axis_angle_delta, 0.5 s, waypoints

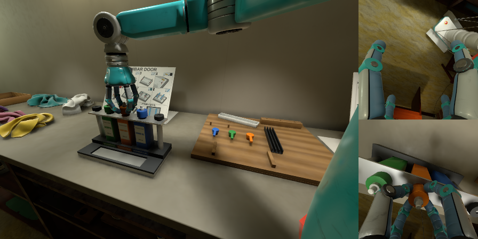R 567 -251 959, 0 0 -100, -100 2 0, 28, tips 0 -21 124, 21 0 124, 0 21 124, -20 0 124. L 347 300 1219, 0 0 -100, 0 -100 0, 126, tips 0 73 123, 73 0 123, 0 -73 123, -73 0 123. Base. Head -46 23. Camera 141 -66 1104, 64 -66 -39, -72 -70 0

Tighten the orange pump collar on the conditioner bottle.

right position: -0.1 0.0 -0.1; rotation: 0.00 0.00 -1.00 66.1; gripper: 1.1; thumb: 0.0 1.2 -0.6; index: -1.5 0.0 -0.7; middle: 0.0 -1.4 -0.7; ring: 1.5 0.0 -0.8
left position: 0.0 0.0 0.1; rotation: 0.42 -0.12 0.90 0.1
head: 0.2 0.0
